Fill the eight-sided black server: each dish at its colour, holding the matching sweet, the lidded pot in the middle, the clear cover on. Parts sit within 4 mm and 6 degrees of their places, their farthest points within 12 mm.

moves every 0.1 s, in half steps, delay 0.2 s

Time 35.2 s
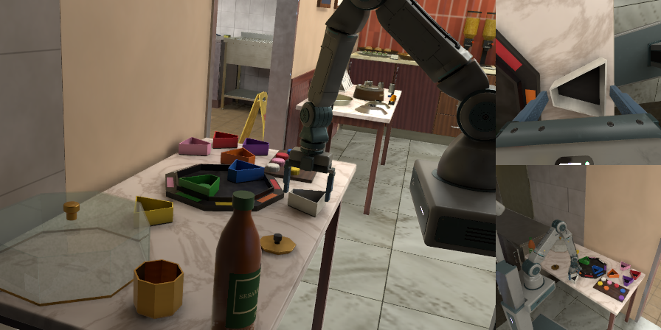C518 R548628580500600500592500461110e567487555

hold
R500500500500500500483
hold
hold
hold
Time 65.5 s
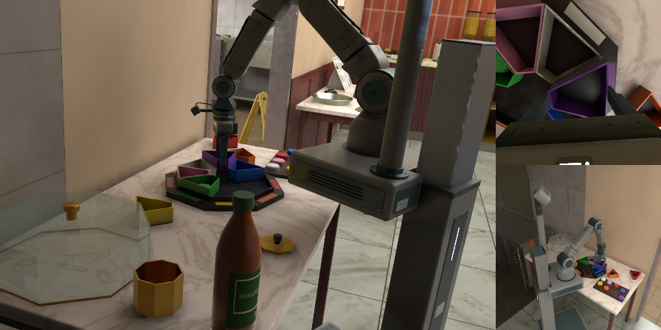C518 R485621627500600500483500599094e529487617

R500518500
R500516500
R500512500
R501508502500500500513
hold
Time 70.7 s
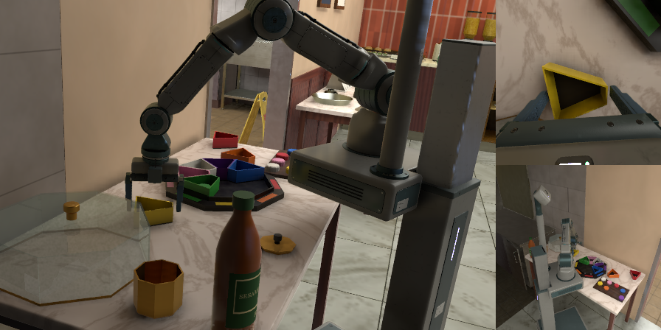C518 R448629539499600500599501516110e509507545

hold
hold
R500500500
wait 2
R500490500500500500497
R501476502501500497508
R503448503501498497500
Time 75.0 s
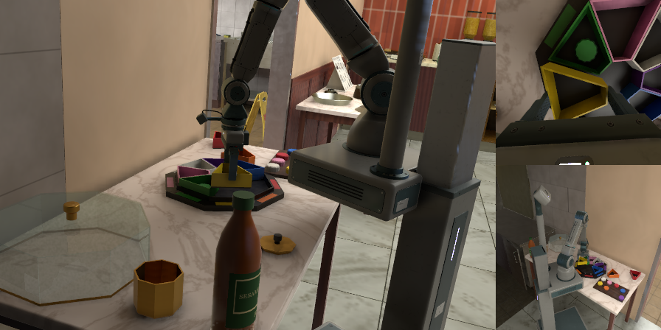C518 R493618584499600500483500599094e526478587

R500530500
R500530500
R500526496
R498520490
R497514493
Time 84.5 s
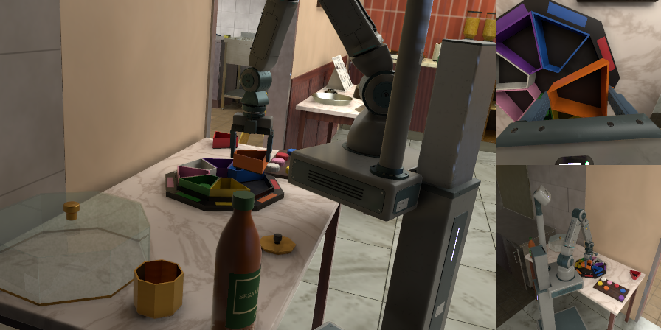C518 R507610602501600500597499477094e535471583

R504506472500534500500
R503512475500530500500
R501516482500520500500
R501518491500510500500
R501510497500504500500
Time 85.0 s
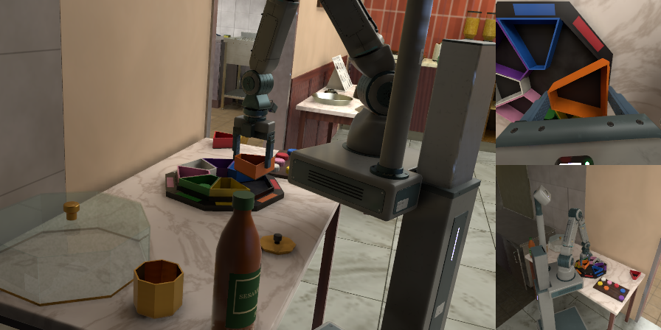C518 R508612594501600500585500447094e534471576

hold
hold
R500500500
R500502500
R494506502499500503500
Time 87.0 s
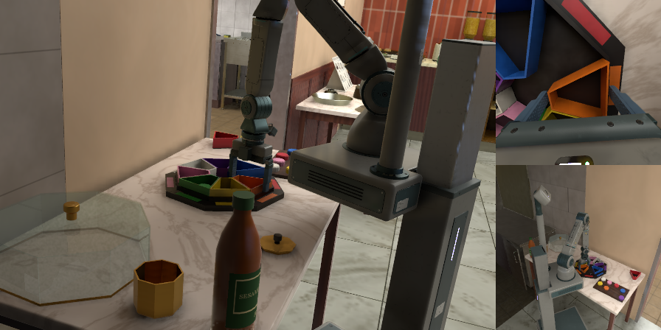C518 R507628592498600500582501443107e521483588

hold
R500488500
R503476501501500497500
R503460501
R501454502501500497500
R498466512
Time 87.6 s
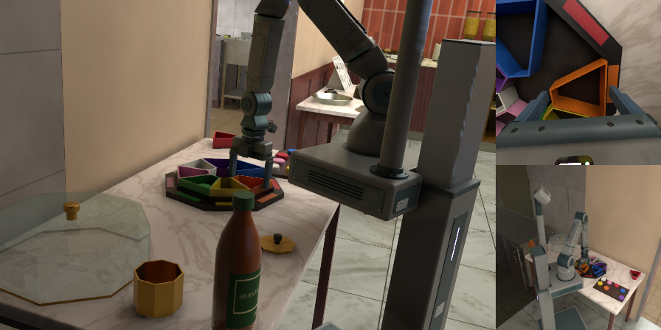C518 R507624592499600500582501443107e523481585

R496486526500498500503
R490498554500492500500
R487500582500488500500
R483500598500488500500
R481502605500486500500
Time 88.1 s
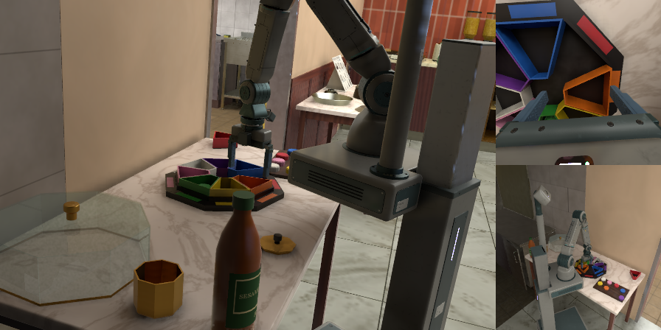C518 R506618600500600500584500446110e527476583

R482502607500486500500
R482500607500486500500
R482500607500486500500
R480500608500486500500
R480500608501486502500
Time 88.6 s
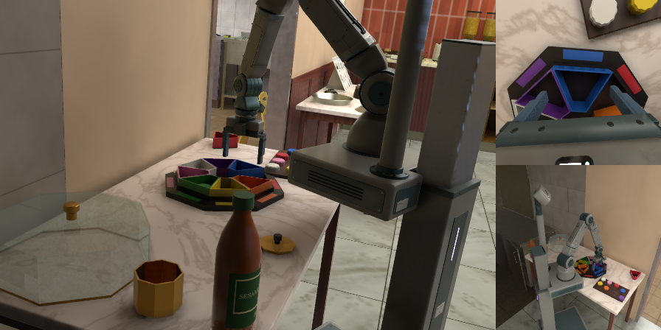C518 R501618629500600500591500458110e526480599

R482500607501484502500e506528565
R482500607500484500500e505532563
R480500608500486500500
R480502608501486502500
R482502607501486502500
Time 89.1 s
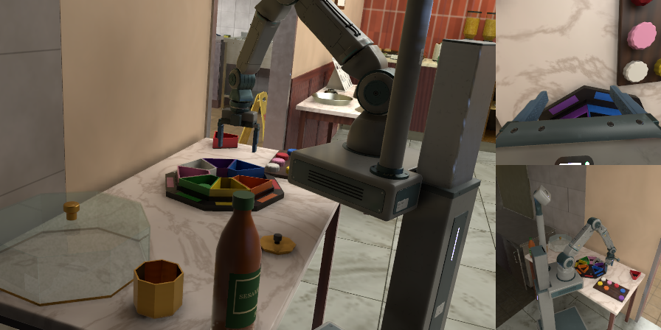C518 R496618658500600500596500471110e527488615

R482500607500486500500
R482500607500486500500
R482502607503486501500
R482502607503486501500
R480500608501486502500
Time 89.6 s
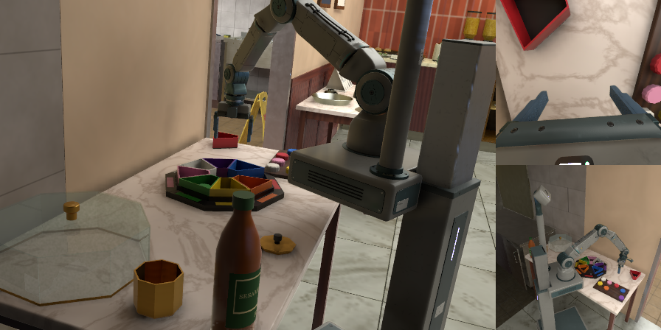C518 R492619687500600500599500484110e528500631

R482500607501486502500
R484506600501488502500
R484512587500490500500
R488516559500492500500
R494518533
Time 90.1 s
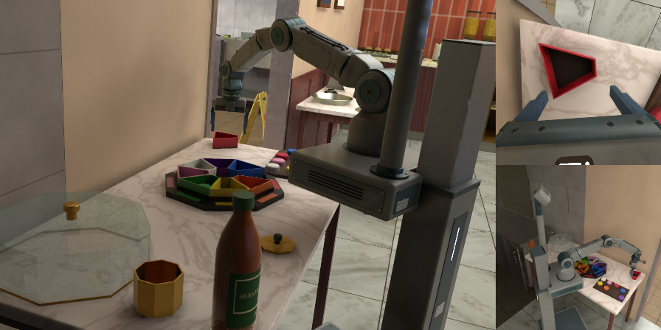C518 R487619715500600500600500496110e530522646

R496510512
R497502503503500501500
hold
hold
R498504501
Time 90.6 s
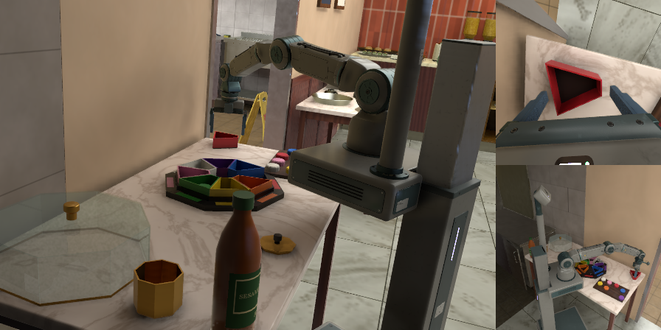C518 R486622721500600500600500499110e531536651

R496508502501498502500
R496510502
R499512503
R499522503
R500528500
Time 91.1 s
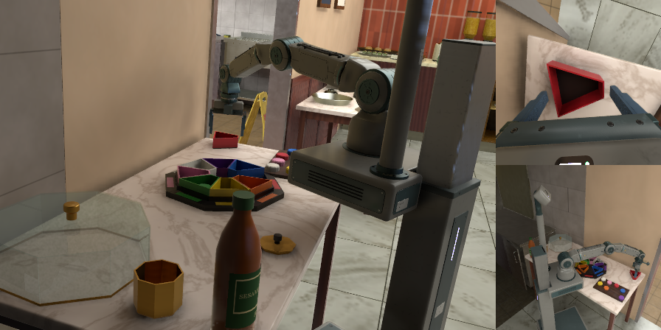C518 R486624721499600501600501500110e531537651

R502522499
R500510500
hold
hold
R500498500500500500483
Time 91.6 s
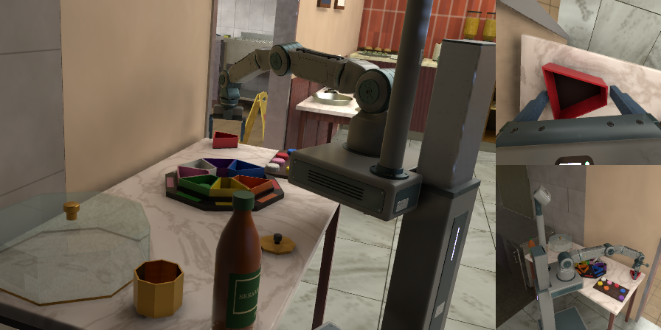C518 R485629721499600500600501500110e531541652

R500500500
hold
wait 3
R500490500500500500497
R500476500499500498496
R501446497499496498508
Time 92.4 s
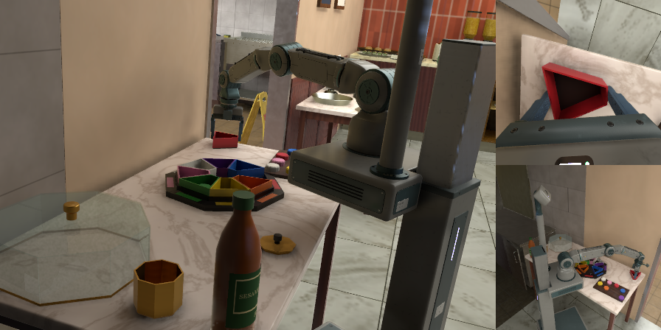C518 R485629721499600500600501500094e531541652

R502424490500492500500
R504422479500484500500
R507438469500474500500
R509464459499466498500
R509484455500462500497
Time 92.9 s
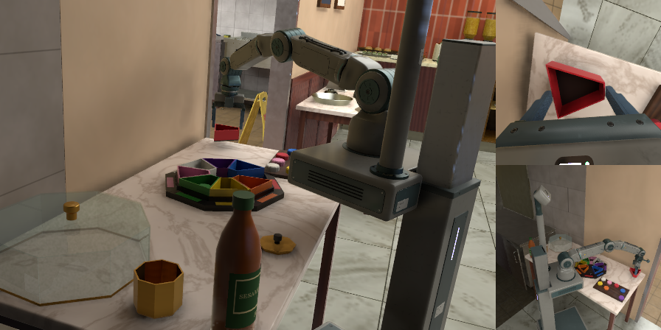C518 R486615719500600500600500506094e531528649

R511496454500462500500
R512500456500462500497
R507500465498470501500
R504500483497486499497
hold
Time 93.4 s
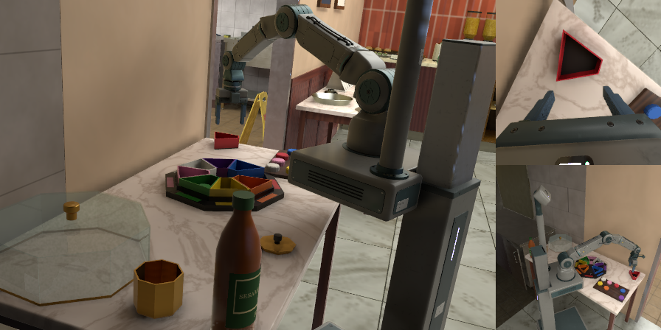C518 R489610708500600501592500539086e533511643

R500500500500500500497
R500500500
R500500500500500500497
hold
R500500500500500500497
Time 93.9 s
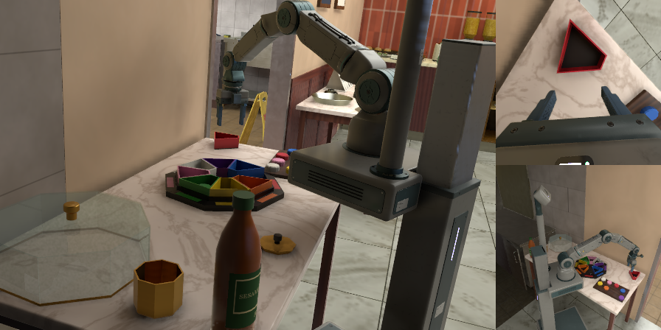C518 R489610705500600500589500545080e533509643

R500500500500500500533
hold
R500500500
hold
hold
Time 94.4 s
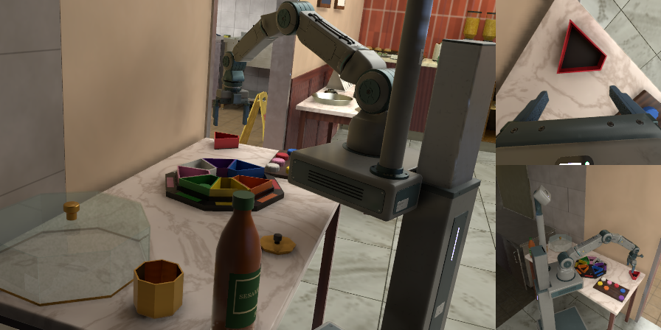C518 R489610706500600500589500545110e533509643

hold
R499500503500502500500
R499500509500506500500
R496500521500516500500
R494502533500526500500
R493506540500532500500
R492512542500534500500
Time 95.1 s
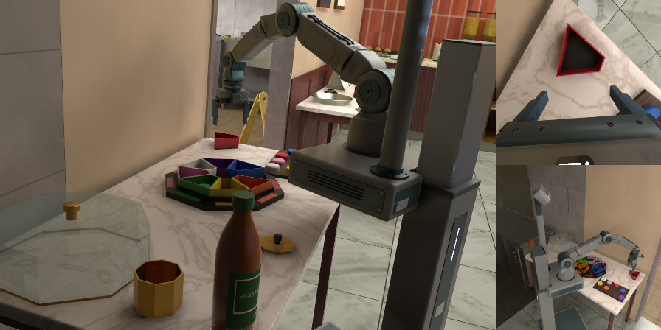C518 R489610708500600500592500540110e533512644

R491526541500534500500
R494538537500530500500
R496534526500520500500
R497522514503510501500
R500510504503504501500
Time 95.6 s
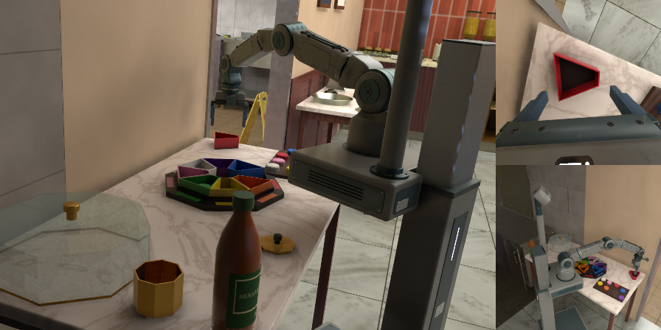C518 R486615718500600499599500511110e531527649

R500502500
hold
hold
hold
R500508500
R500518500
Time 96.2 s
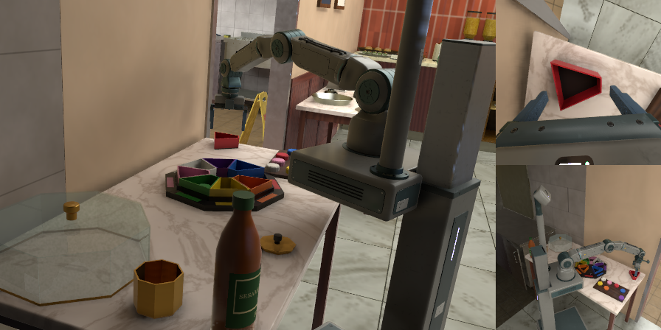C518 R486618720500600500600500506110e531531650

R500528500
R500534500
R502538499
R501534502
R500522500
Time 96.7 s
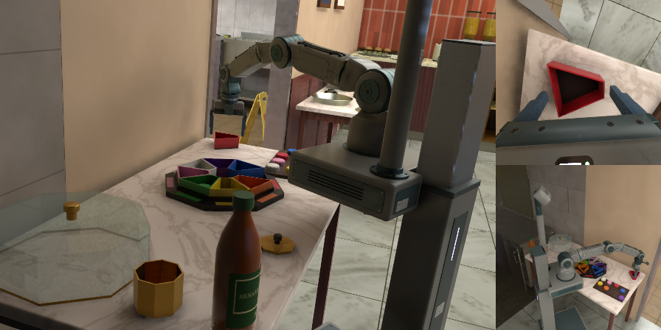C518 R486625720500600500600500507110e531535651

R500510500
hold
hold
R500500500500498500483
hold
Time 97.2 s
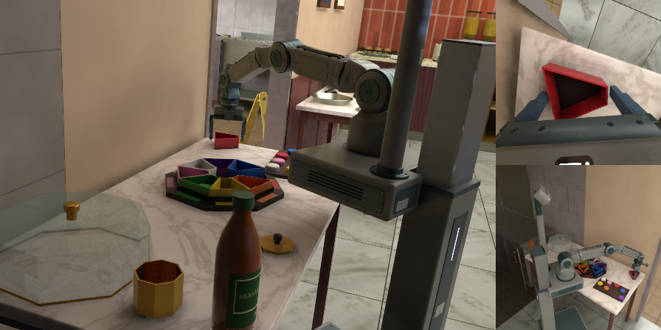C518 R486629720500600500600500507110e531539651

hold
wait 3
R500488500500500500497
R502474499500500500508
R501446497499498498500
R501424491499492498500
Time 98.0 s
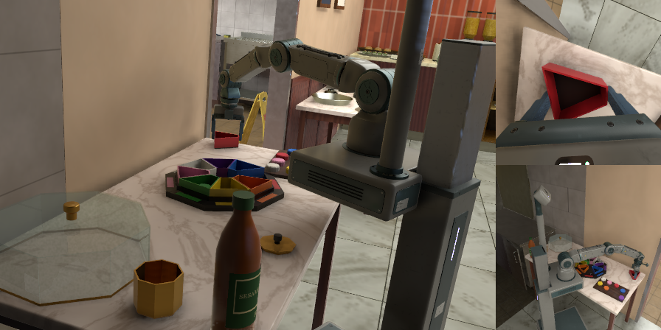C518 R486627720500600500600500507093e531538651

R504422479500482500500
R507438465498472501500
R508464458498466501500
R509486455500462500500
R511496454500460500500
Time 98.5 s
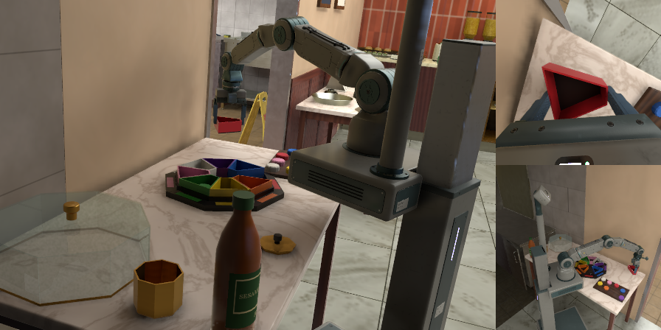C518 R487611715500600500597500523094e532521648

R512498452500460500500
R512500452500462500500
R510500452500462500500
R511498454500462500500
R511498454498460501500
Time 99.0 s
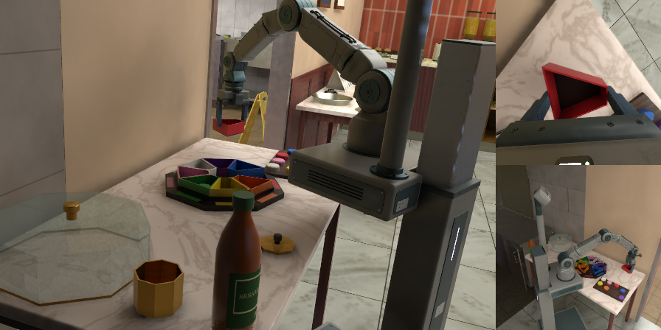C518 R490610702500600500583500556094e534507642

R511498454497460499500
R510500452500462500500
R508500453500462500500
R510498452500462500500
R511498454500462500500
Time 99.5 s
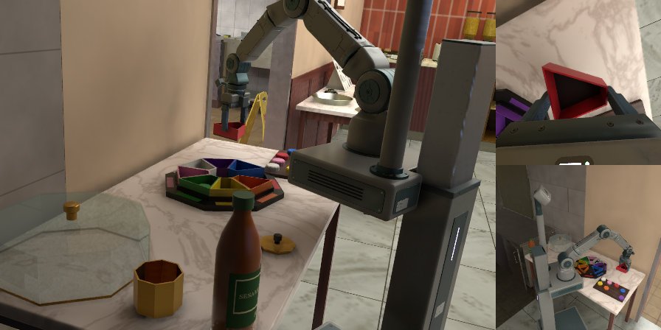C518 R493610689500600500557500582094e538498638

R511498454500460500500
R510500452500460500500
R510500452498462501500
R511498454498462501500
R511498454500460500500
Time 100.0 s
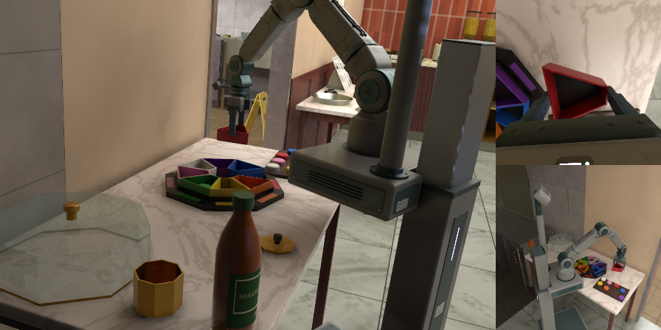C518 R496610677500600501523499597094e541490634

R510500452500460500500
R510500452500462500500
R511498454499462498500
R511498454500462500500
R510500452500460500500
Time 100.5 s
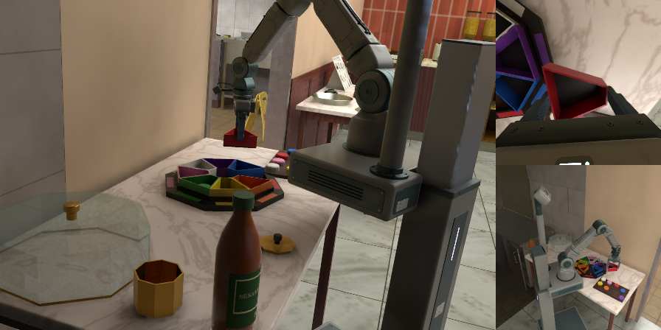C518 R498610664500600500487500599094e544485631

R511500454500460500500
R510498452498462501500
R511498454498462501500
R511498454500462500500
R511500454500462500500
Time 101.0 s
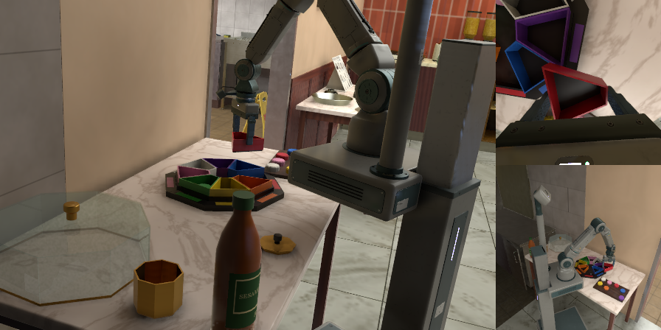C518 R501610652500600500452500588094e547481628

R510500452500460500500
R511500454500460500500
R510500452500460500500
R510500452500462500500
R510498452498462501500
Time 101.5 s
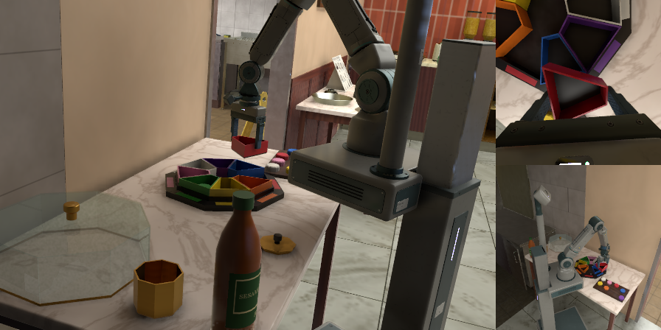C518 R504610639500600501424500565094e548477625

R511498454498462501500
R514500455500460500500
R510500452500460500500
R510498452500462500500
R511498454500462500500
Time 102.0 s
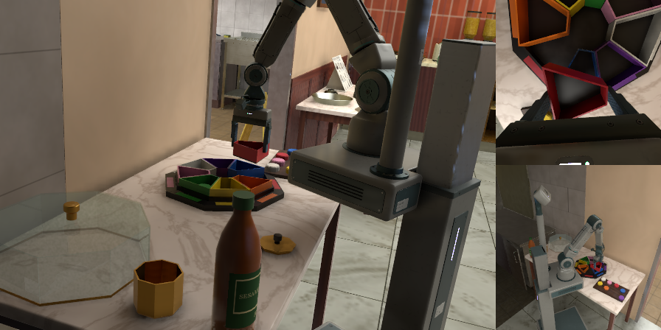C518 R507610626500600500406499533094e549475621

R511500454500460500500
R511502454500462500500
R510504457500464500500
R510510461500468500500
R506516474499478498500
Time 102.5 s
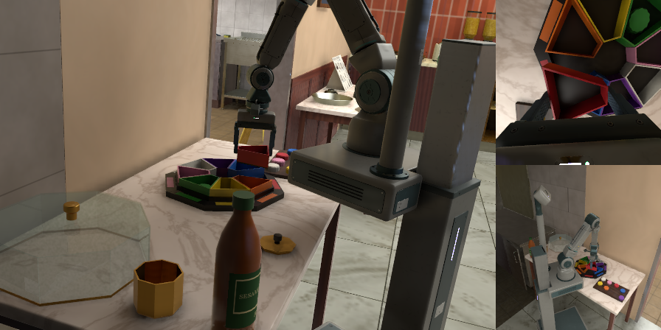C518 R510610614500600500400500497094e548473617

R503518486499488498500
R502512495
hold
hold
hold
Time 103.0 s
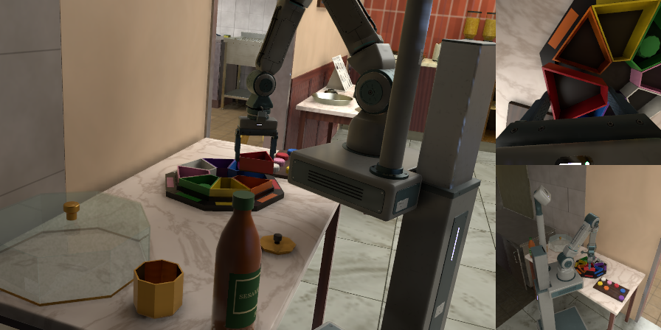C518 R511614609500600500401500483094e544474614

R502508499
R504516498501500502500
R504520498
R500522500
R498522501
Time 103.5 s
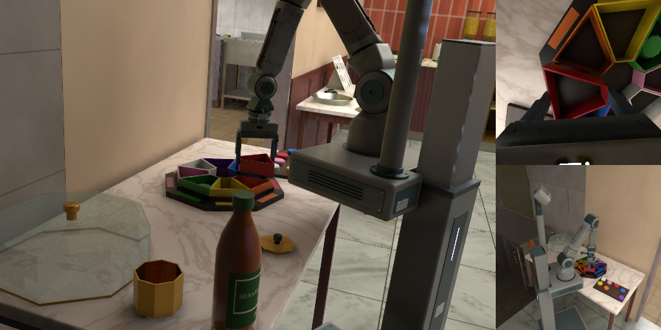C518 R511616609499600500401500483094e542475614

R496522502
R496522500
R498522501
R500520500
R500520500
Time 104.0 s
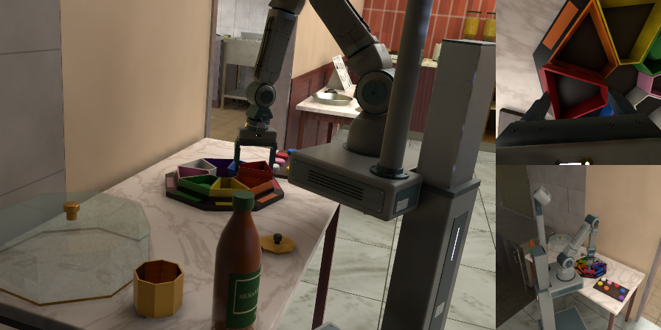C518 R511622609500600501401500483094e535479612

R502518499
R502516499
R503512501
R500508500500500500514
hold
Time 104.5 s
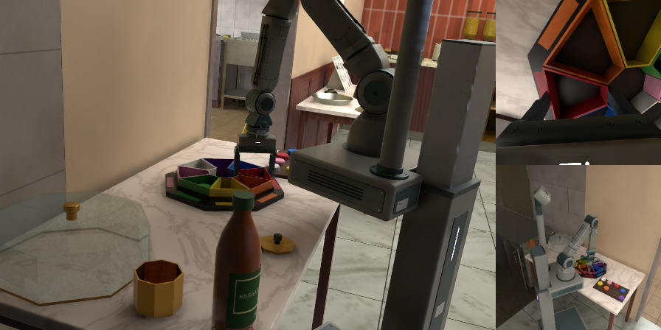C518 R511627609499600501401499483094e529483609

hold
hold
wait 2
R500488500
R500474500
R503460501499500498500
